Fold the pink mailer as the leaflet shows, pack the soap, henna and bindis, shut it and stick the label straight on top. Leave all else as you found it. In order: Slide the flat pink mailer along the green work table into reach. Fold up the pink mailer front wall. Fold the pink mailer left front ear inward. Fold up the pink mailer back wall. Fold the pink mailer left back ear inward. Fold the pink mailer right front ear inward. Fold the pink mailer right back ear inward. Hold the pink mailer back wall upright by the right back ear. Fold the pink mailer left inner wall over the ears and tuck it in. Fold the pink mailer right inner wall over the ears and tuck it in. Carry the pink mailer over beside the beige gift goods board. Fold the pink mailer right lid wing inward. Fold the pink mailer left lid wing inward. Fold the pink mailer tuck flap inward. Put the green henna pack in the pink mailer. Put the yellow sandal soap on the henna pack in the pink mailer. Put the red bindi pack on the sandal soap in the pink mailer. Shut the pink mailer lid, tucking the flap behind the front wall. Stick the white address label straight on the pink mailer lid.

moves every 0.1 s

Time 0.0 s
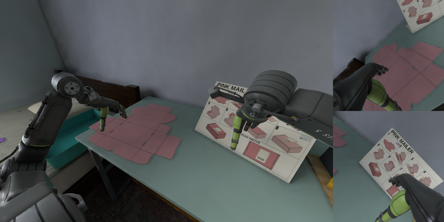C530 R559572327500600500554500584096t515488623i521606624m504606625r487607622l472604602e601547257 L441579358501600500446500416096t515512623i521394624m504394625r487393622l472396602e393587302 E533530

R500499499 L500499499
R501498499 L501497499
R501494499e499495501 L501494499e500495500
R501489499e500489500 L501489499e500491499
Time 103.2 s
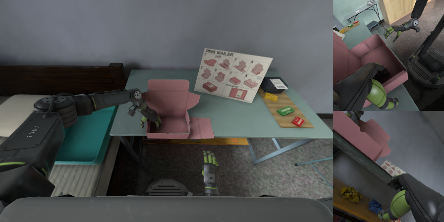C553 R554683298510556582507417555074t515502624i521591626m504592625r487592622l473590609e562622196 L474658337481596479402482511068t515495624i521412626m504412625r484413621l472410609e413577304 E500553

L495507485r502501501
L496507488497501503500r502499501
Lr501498501
L497507494r501497501
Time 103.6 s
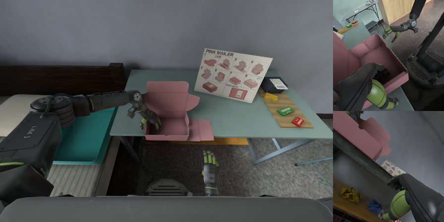C553 R554683298510556582507417555074t515502624i521591626m504592625r487592622l473590609e562622196 L473658334480596479402482511068t515495624i521412626m504412625r486416621l472410609e412576304 E500553

Lr502495501
R500499501 Lm500499501r502494501
R505499509500499500500 Lr502493501
R511497520500497500500
R514496526500496500500 Lr501493501
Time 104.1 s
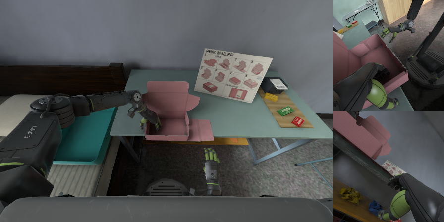C553 R557683303508556583505417555074t515502624i521591626m504592625r487592622l473590609e565623199 L473658334480596478402482511068t515495624i521412626m504412625r488414622l472410609e412576304 E500553

R515496527500496500500 Lr500493501
R513493524500496500500 Lr500492501
R511488521500496500500
R507480513 Lr500491500
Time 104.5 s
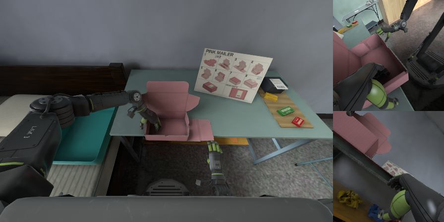C553 R562679313503556583502417556074t515502624i521591626m504591625r487592622l473590609e571624204 L473658334480596478402482511068t515495624i521412626m504412625r488414622l472410609e412576304 E500553

R504472505 Lr499490500
R501469500
R500468500500500500500 L498506495r499489500
R499468503499500500500
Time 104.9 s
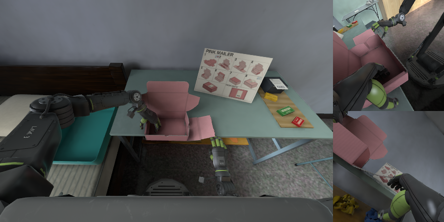C553 R563666314503556583502417556074t515502624i521591626m504591625r487592622l473590609e573621198 L473658334480595478402482511068t515495624i521412626m504411625r488413622l472410609e412576304 E500553

R496469507497500500500m500501500 L498507496r499489500
R491470508496500500500
R487472505496500500500 Lr499488499
R483473503496500500500
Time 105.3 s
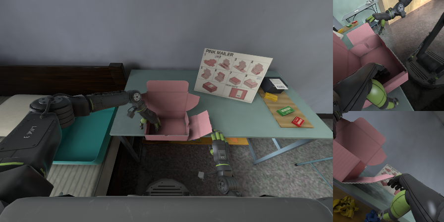C553 R560655316503560580502420560074t515502624i521591626m504592625r487592622l473590609e567620193 L473658334480595478402482511068t515495624i521412626m504411625r488413622l472410609e411576304 E500553

R481475501495499501500i500502499
R478476501495498501500 Lr498489500
R476479501495497500500t500498500i500503499m500501500r500502500l499504498
R475485501497500503500i500503500 Lm500501501
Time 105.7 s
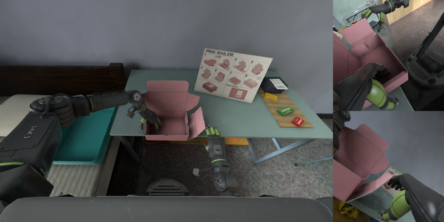C553 R551645317501566575501425566075t515502624i521592625m504592625r487592622l473591609e555619191 L473658334480596478402482511068t515495624i521412626m504411625r488409621l472410609e412576304 E500553

R476492501500503507500i500503500m500501500
R484497500501503507500 Lr499492500
R494500500 Lr499493500
L499507496r499494500
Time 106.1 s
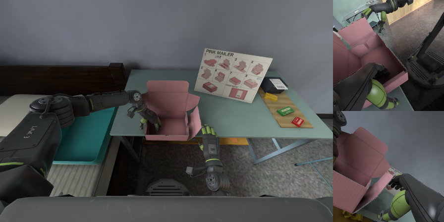C553 R544643317498566575509425566078t515500624i521595625m504593625r487594622l473591609e545619190 L473658334480596478402482511068t515495624i521412626m504411626r487409621l472410609e412576304 E500553

Ri501499500
Re502500500 Lr499494500
Ri501499500e503500500 Lr499495500
Re503500500 Lr499495501
